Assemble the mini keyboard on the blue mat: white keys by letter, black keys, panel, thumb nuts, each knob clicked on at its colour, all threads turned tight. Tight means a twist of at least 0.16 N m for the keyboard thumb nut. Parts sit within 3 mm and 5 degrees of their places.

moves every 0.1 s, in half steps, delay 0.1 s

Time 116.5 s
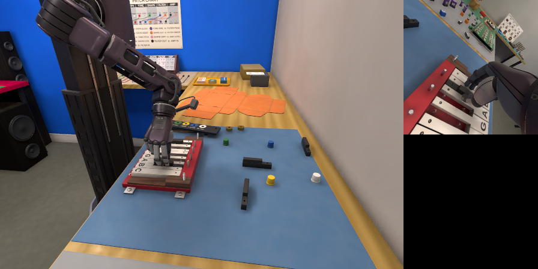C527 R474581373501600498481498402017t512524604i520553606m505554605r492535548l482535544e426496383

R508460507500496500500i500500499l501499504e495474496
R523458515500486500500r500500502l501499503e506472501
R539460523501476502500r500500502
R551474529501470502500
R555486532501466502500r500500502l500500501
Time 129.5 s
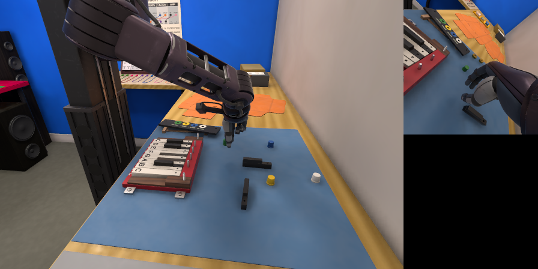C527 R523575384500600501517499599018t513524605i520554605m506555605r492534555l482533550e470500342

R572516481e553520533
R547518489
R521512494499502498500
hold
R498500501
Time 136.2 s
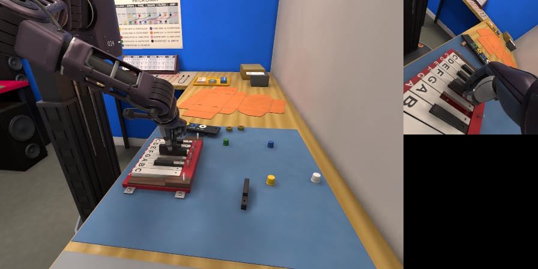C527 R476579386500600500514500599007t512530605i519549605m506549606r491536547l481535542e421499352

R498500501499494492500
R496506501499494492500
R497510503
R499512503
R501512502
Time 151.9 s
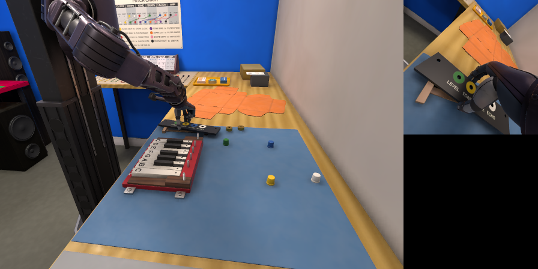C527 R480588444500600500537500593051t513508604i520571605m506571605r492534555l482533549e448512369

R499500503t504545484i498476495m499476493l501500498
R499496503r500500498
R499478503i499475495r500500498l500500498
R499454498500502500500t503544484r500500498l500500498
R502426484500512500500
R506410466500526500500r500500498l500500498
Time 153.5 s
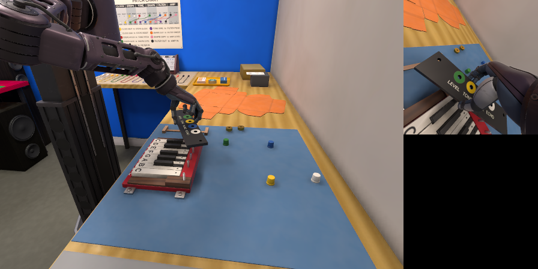C527 R487568401499600497599501516050t512508605i520570605m505571605r491535548l482535543e420502352

R510534438497546497500
R506536461497528499500
R503524486498512501500
R501510497
hold
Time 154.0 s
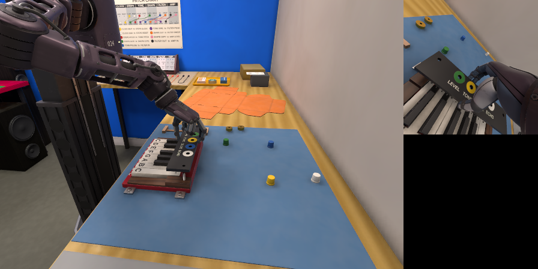C527 R489575389499600496599500486050t512508605i520570605m505571605r491535548l482535543e420504352

hold
hold
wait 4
R499502503502502499500
R499506503
R499508503
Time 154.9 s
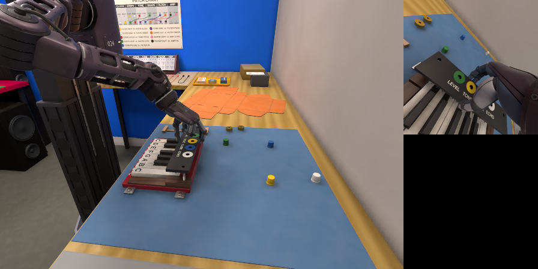C527 R489576390499600497599500486050t512508605i520570605m505571605r491535548l482535543e420505352

R501508502502500499500
R501508502
R499510503
R499510503
R499510503
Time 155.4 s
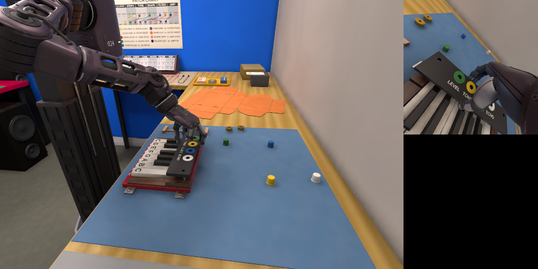C527 R489578390500600498599500486050t512508605i520570605m505571605r491535548l482535543e420506353

R501508502497500499500
R499508503
R499504503498500501500
R499502503498500501500
hold
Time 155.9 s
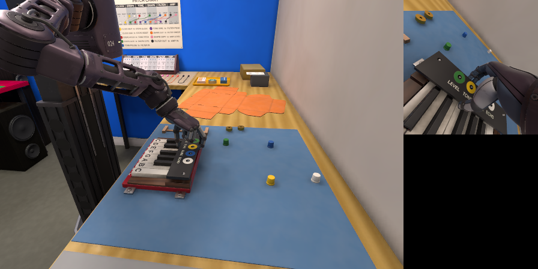C527 R489580390500600497599500486050t512508605i520570605m505571605r491535548l482535543e421507353

hold
hold
R500502500
R502508499498500501500
R500512500
R501510502i498476495m500477494r500501499
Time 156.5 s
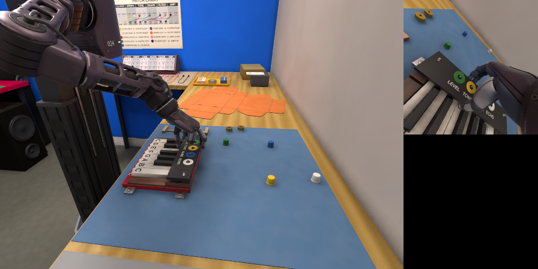C527 R489582389499600496599500486050t512508605i520570605m505571605r491535548l482535543e421508354

R499506503
R499504503
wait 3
Rt502524496i499488499m499488498
Rt500501500i500499500m500499500
R501496502t500498500i500502500m500502500
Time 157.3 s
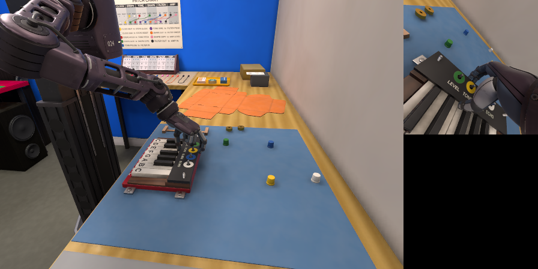C527 R489583389499600496599500486051t512508605i520571605m506571605r491536547l482535543e421508354

Rt500497500i500504500m500504500
Rt500489499i500510500m500510500r500500501l500500501
Rt501492499i500508500m500508500r500499504l500499503
R499496503t501498500i500501500m500502500r500499503
R499490503t501503500i500496500m500497500r500499505l501498503
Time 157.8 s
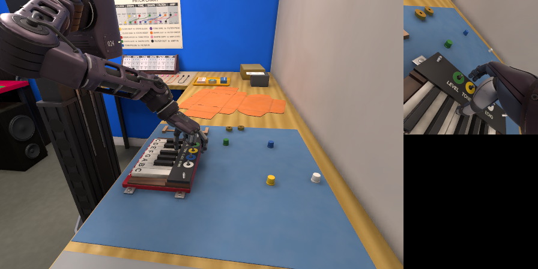C527 R489583390499600496599500486070t512498604i520580605m506580605r492535550l482534545e421508354

R499480503t500504501r500499504l501499503
R500474504500498500500r500499504l501499502
R507472512500494500500r500500502
R516474524500486500500t500501500l500500501
R529478542501476502500r500500501l500500501
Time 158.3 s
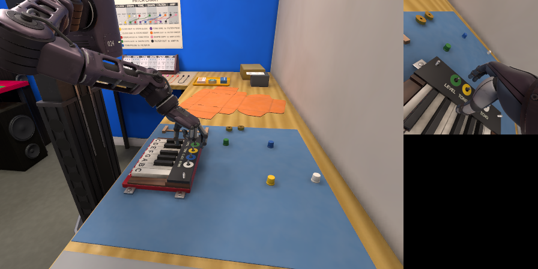C527 R490577391500600496599500488062t513502605i520576606m506577605r492534555l482532548e422506353

R539484556501466502500l500500501
R544490564503462501500l500500501
R546494568503460501500e555498521
R546496568503460501500
R546496568502460499500
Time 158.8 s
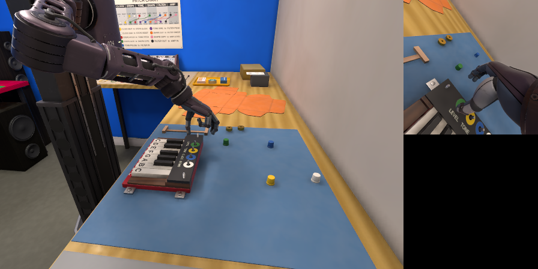C527 R500575405499600497598501518062t513502605i520576606m506577605r492534556l482532550e434506358

R545498566502462499500
R544500564502462499500
R545500566502460499500
R546500568502460499500
R545504566503460501500
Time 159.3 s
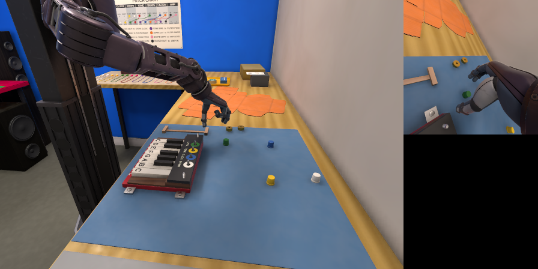C527 R512575421500600499586501550062t513502605i520576606m506577605r492534556l482532550e449505367

R545506566502460499500e562488555
R542512565502462499500
R539518562502464499500
R530526549502472499500
R519528531501482497500
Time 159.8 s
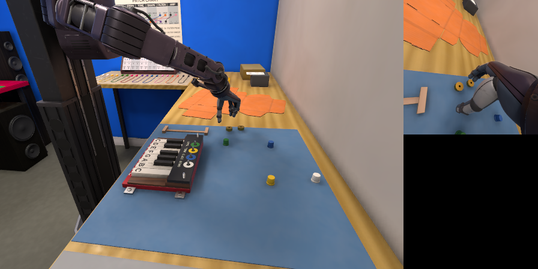C527 R523578437500600500566500575062t513502605i520576606m506577605r492534556l482532550e462507382

R508520514499492498500
hold
R499500503
R497498503500500500500
hold
R498506501t500511500i500489500m499488500
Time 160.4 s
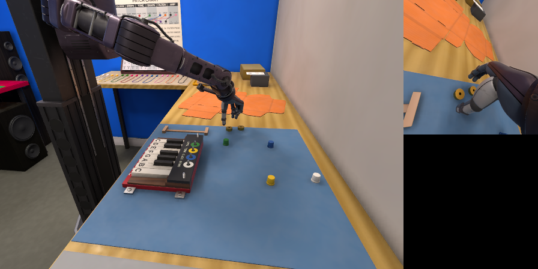C527 R524581440500600500561500579062t513502605i520576606m506577605r492534556l482532550e463510384

R498518501
R498528501500498500500t500510500i500489500m500488500
R497532503t500503500
R498530501t500503500
R498524501t500499500
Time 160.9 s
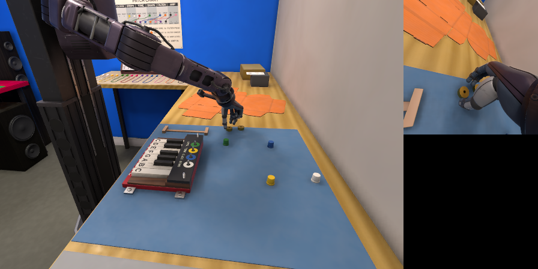C527 R524588440500600500561500580037t513514605i520563606m506562606r492534556l482532550e463514386

R498514501t500508499i500495499m500495499r500500499l500500499
R499506503t500502500i500499500m500500499r500501500l500501500
Ri500501500m500501500r500501500
Rt500499500r500500501l500500501
Rr500499500
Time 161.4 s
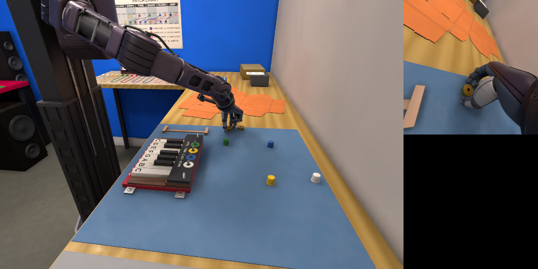C527 R524590439500600500561500579033t513517605i520562605m506562605r492534556l482533550e463516387

Rt500506500i500495500m500495500
Rt500505500
R499500503t500505500i500494500m500495500
Rt500505500i500494500m500495500
Ri500494500m500495500
Rt500501500i500499500m500499500
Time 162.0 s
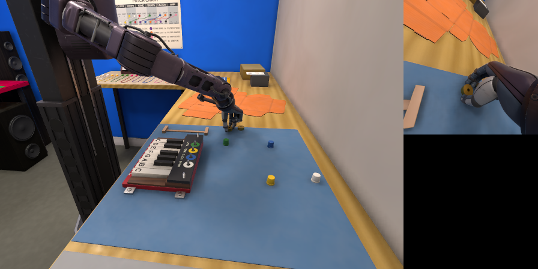C527 R524590440500600500561500579021t513522605i520555606m506556606r492533555l482533550e463516387

Rt501508497i499497498m499497498r500500499l501500499
R498500501t501516495i499494497m499494497r500500497l501500498
R498496501t502519494i499492497m500492496
R498476501t501517495i499492498m500492497l501500498
R496452500500496500500i498492498m500491497r500500498l501500498e502464482
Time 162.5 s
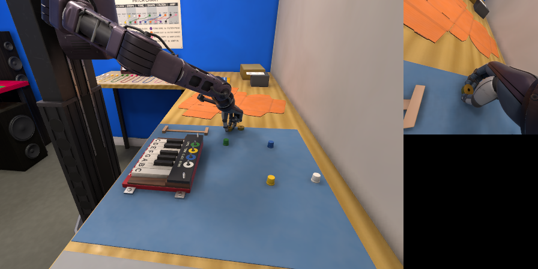C527 R524590439500600500561500579018t513524604i520554605m505555605r492533553l482533548e463515387

R486428491500480500500r500500498
R474416478498462501500r500500498l500500498
R464428469500446500500
R460450462500436500500r500500498l500500498
R457472461500432500500
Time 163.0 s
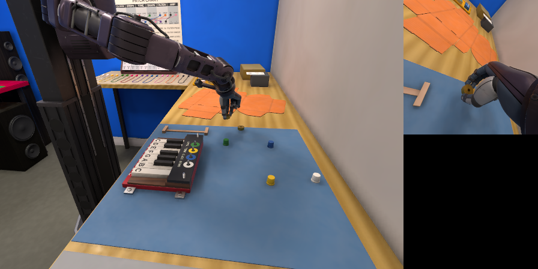C527 R518572433501600500532500595018t513524604i519554605m505555605r492533550l482533545e459508378

R457484461500430500500
R457494461501432502500r500501498l500501499
R457498461501432502500e503498501
R454500460498432501500e504490500
R456500459498430501500e510482505
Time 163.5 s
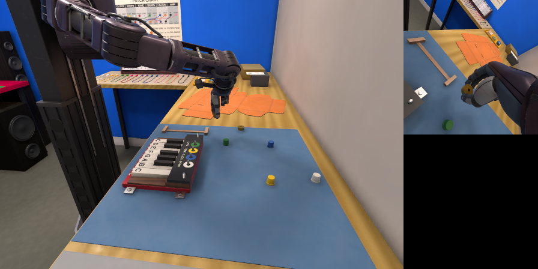C527 R509571424501600500480500598018t513524604i519554605m505555605r492534548l482534544e458508377

R456502459500430500500e513470506
R457504461501432502500t500516495r499501499l500501499e516466509
R457508461498432501500e520460512
R460514464498436501500e518460514
R468520472500450500500e516474513
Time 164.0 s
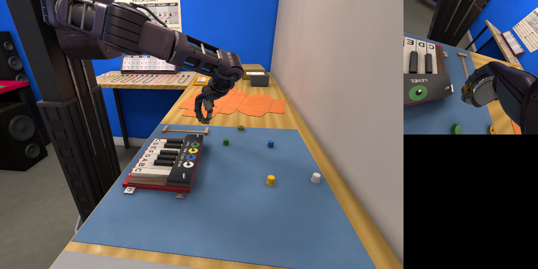C527 R499572414501600500429501570018t513524604i519554605m505555605r491535547l482535543e462500379

R478524481501466502500r500502500e512488515
R487516490498482501500t500514496i500493498m500492497e508498510
R495506498t500511497i500495499m500494498
hold
hold
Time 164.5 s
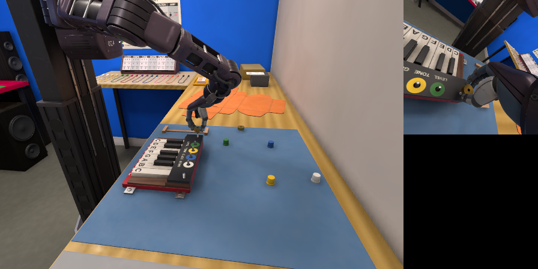C527 R495576410500600500416500554019t512524604i520554605m505555605r491537547l482535543e463498381

Ri499494498m500493497
R499500503
R499504503t500513496
R501506502
R499506503t501514496
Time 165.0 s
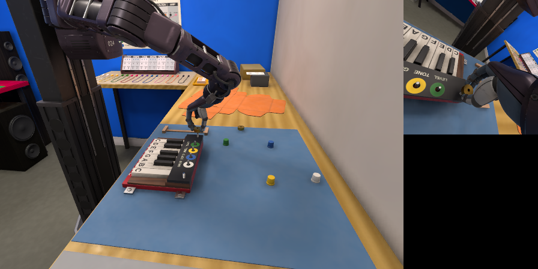C527 R495577410500600500416500554019t512523604i520553605m506555605r491537547l482535543e464499381

R499506503m499492497
R499508503
Rt502515496i498494498
R498502501m500492497
Rt502515495i499493498
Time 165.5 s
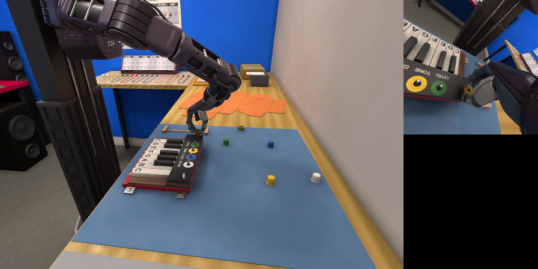C527 R495578410500600500416500554018t512524604i520554605m505555605r491537547l482535543e464500382

hold
hold
R499502503500504500500
R499504503500512500500t500515496
R499506503500522500500t500515495m500491496
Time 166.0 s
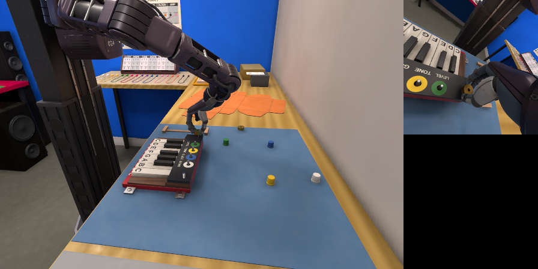C527 R495579410500600500417500556018t513524604i521554605m505555605r491537547l482535543e463501381

R499506503500534500500t500516495i498492498
R498504501500550500500t501516495
R499500503500562500500e470494462
R499500503500546500500
hold
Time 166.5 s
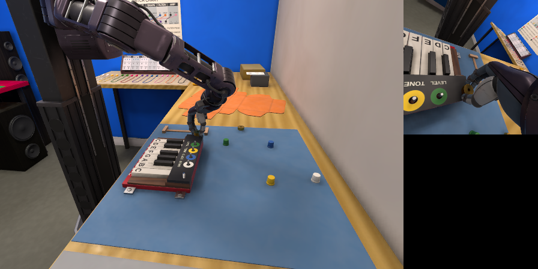C527 R495580410500600500443500582018t512524604i520554605m505555605r491537547l482535543e458500375

hold
hold
R501500502500498500500t500508498i499496499m500496499
Rt499500500i500499500m500500501
Rt500498500i500502500m500502500
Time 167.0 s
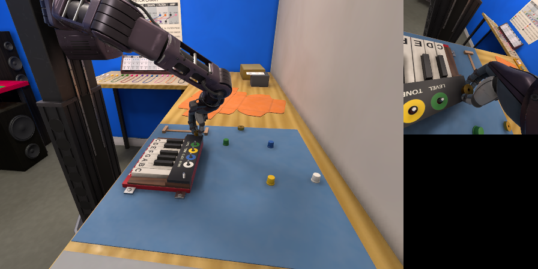C527 R495580410500600500446500584019t513524604i520554605m505555605r491537547l482535543e458500375

Rt500496500i500504500m500504500
R501500502500502500500t500494500i500508500m500506500r500500501l500500501
Ri499508500r500498505l501498502
R498498501i500504500r500499503l500498504
Rt500499500r500498505l500499503
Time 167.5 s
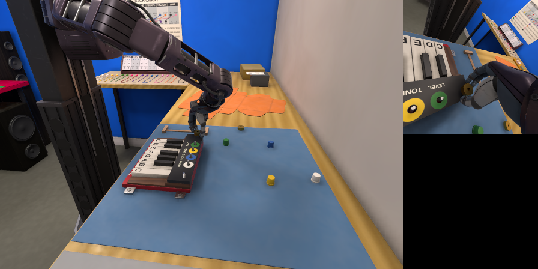C527 R495580410500600500446500584033t512517604i520563606m505562605r492535550l482534544e458501375

Ri500499500r500499504l500500502
hold
Rl500500501
R495496508499498498500r500500501l500500501
R488494513r500500501l500500501
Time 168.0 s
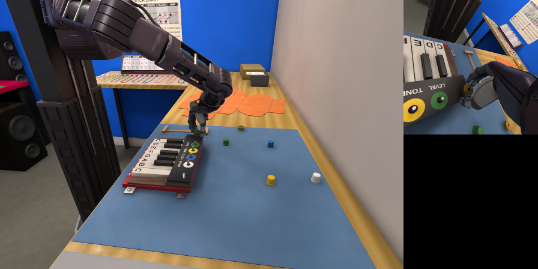C527 R495580410500600500446500584033t512517604i520562606m505562606r492534554l482533548e458500374

R475496512l501500501
R463498510l501500501
R462498517l501500501
R471498531t501505500l500500501
R490498540t500506500l500500501e510496509
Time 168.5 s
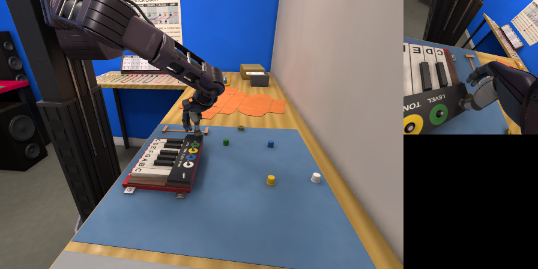C527 R489579413500600500446500584037t514513605i520562606m505562606r492534555l482533549e455499371

R510500541e521496522
R528500528t497504500e525504527
R536500510t496501500
R532500490
R524500474t498498500
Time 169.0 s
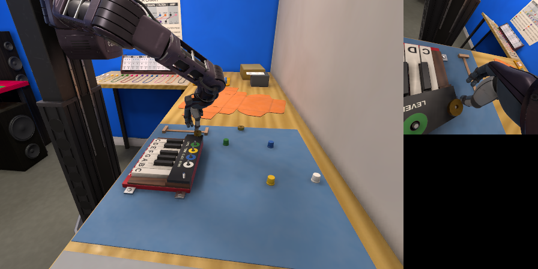C527 R493579419500600500446500584029t513521605i520562606m505562606r492534555l482533550e459500376

R508500465t499496500
R489500466t500494500
R469500475t503494500
R458500491t506497500
R460498513t507501500
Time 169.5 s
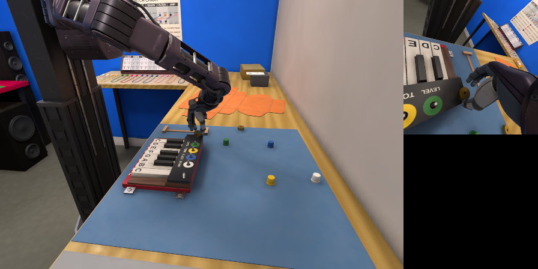C527 R492579412501600500446500584038t508512604i520562606m505562606r492534555l482533550e456500372

R471498531t505505500e499490496
R492498540t502506500
R511500539t500506500
R527500526t497505500
R536500510t495502500
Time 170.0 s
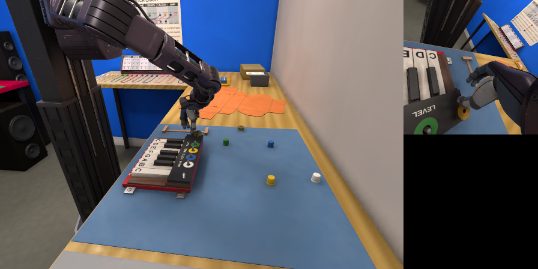C527 R489579418500600500446500584032t518518604i520562606m505562606r492534555l482533550e458499374

R533500491t495499500
R524500474t495496500
R506500466t497494501
R488500464t500493501
R469500475t503494501e477490474
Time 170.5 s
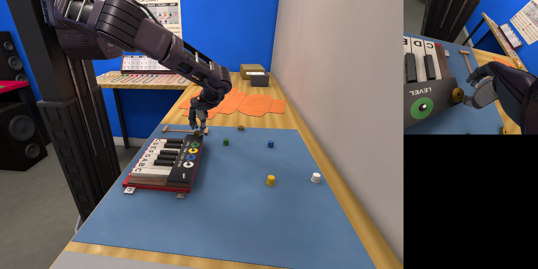C527 R495579414501600500446500584031t508519604i520562606m505562606r492534555l482533550e458501375

R460500490e477488474
R460500513t506501500e485492482
R471500531t505504500e496492495
R492498540t503506500
R509498539t500506500
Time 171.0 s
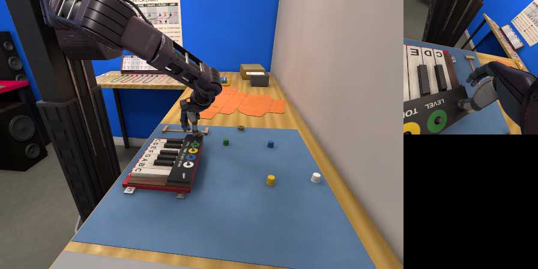C527 R488580415501600500446500584038t516512605i520562606m505562606r492534555l482533550e456498372

R525500527t497506499
R537500512t494503499
R535500491t494500500
R527500475t495497501
R507500463t497495501
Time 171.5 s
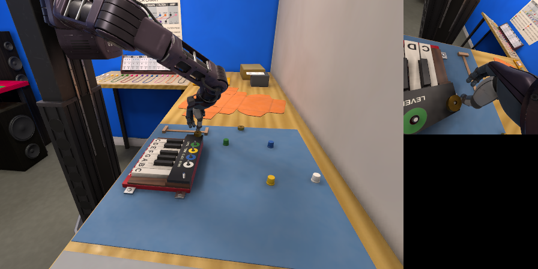C527 R494579418500600500446500584028t512522603i520562606m505562606r492534555l482533550e459500376

R488502464t499494501
R469500475t502494501
R460500490t505497500
R464498490t506501500e481488477
R480500486t505504500
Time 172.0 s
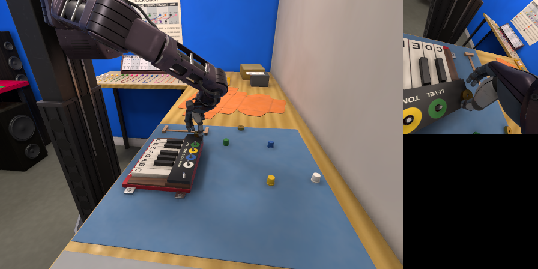C527 R489580411501600500446500584037t511512605i520562606m505562606r492534555l482533550e455499371

R516502492t503504500
R543504500t500502500
R539502506
Rt499501500
hold
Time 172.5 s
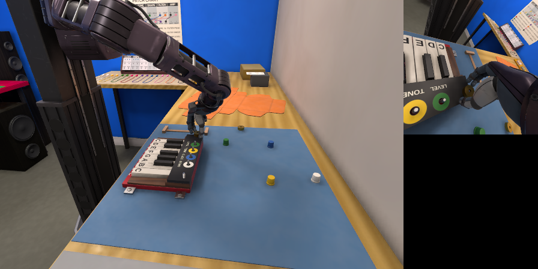C527 R495581410500600500446500584034t513516605i520562606m505562606r492534555l482533550e458501375

hold
hold
hold
R497496510
R491494514
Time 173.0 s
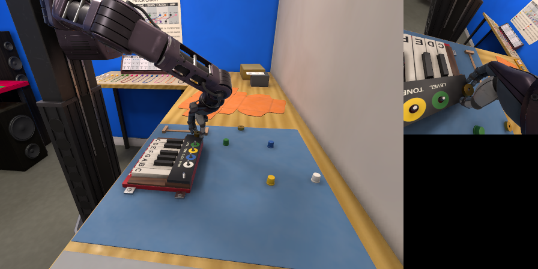C527 R495580410500600500446500584033t513517605i520562606m505562606r492534555l482533550e458501374

R477494513
R463498510
R462500519e488488485
R471500531
R492498540t499506499
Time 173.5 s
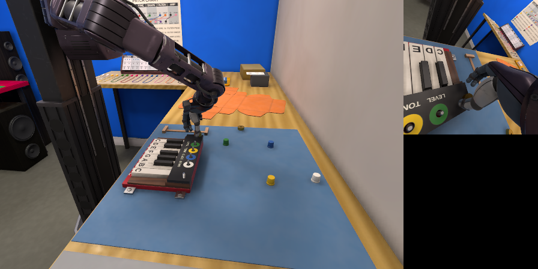C527 R489580413501600500446500584038t514512605i520562606m505562606r492534555l482533550e455499372

R509498539t497507499
R528500528
R537500512t495502500
R535500491t496499500
R525500475t497497500
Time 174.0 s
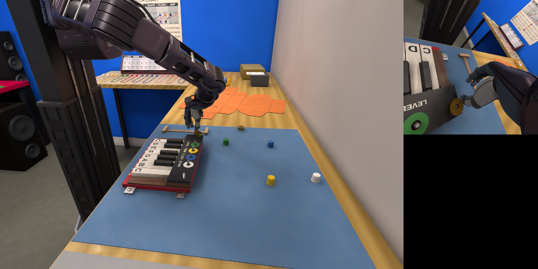C527 R493580419500600500446500584029t512521604i520562606m505562606r492534555l482533550e459501376

R505500468t500496500
R487500466
R470500477t503496501e480490476
R461500487t505499501e480486476
R466498490t506502501
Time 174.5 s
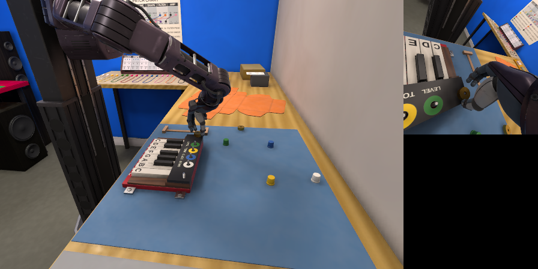C527 R492580411501600500446500584039t510511605i520562606m505562606r492534555l482533550e456500372

R480498486t505505500
R516500492t502504500
R543504500t499502500
R539504506
hold
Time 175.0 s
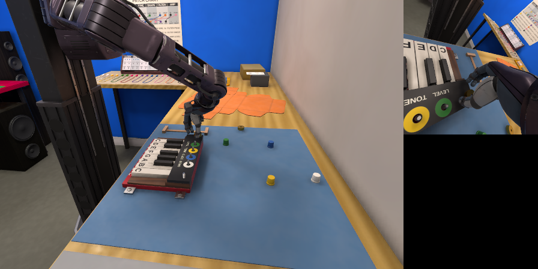C527 R494581410500600500446500584033t514517605i520562606m505562606r492534555l482533550e458501375

hold
hold
hold
hold
R497496510
